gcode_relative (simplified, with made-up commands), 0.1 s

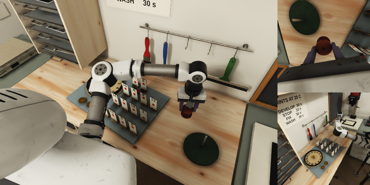R 639 -291 191, 1 1 -100, -20 98 1, 51. Base. Camera 119 -261 844, 63 25 -74, 31 -95 -5

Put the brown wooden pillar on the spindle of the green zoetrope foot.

G91 G1 X-14.3 Y-15.9 Z4.9 A0.0 B0.0 C0.0 S40.6
